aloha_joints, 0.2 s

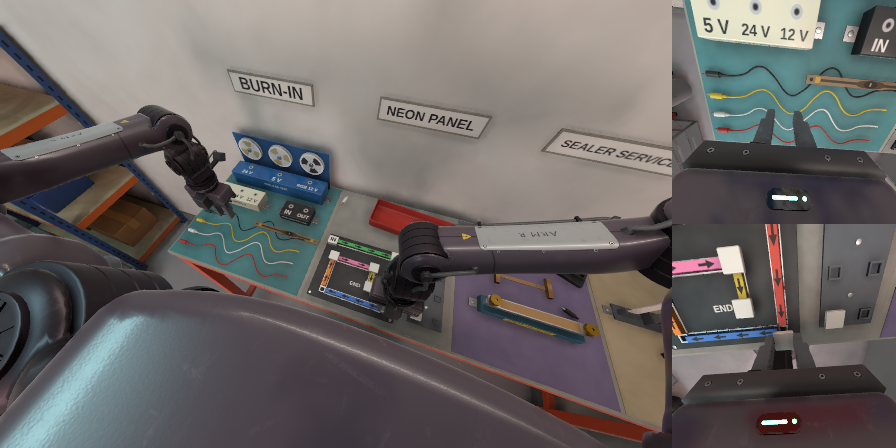R joints 89 20 -114 123 -70 -14 10, 291 -50 882, 0 -1 -100, 2 -100 1, 27. L joints 106 88 -120 102 -76 -2 -75, 375 478 924, 0 0 -100, 3 -100 0, 26. Torso joints 778. Base. Camera 120 27 1476, 51 19 -84, 35 -94 0
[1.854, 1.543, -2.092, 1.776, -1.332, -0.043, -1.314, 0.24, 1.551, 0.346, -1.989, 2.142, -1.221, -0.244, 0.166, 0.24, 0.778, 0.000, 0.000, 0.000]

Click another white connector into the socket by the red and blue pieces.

[1.853, 1.543, -2.093, 1.773, -1.331, -0.042, -1.317, 0.24, 1.525, 0.338, -2.009, 2.114, -1.201, -0.270, 0.143, 0.15, 0.778, 0.000, 0.000, 0.000]
